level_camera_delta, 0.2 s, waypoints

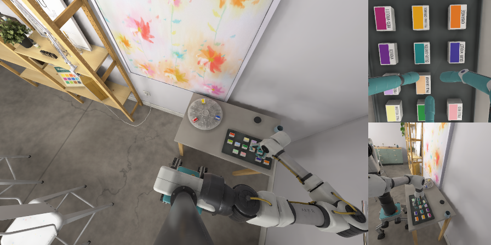R 505 1075 202, 0 100 0, -79 0 -62, 37, tips 0 -25 200, 21 12 199, -21 12 200. Base. Camera 1129, -1 93 36, 100 1 0

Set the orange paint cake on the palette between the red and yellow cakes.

R541501454500499500499t500500500i500500500m500500500 B500500500
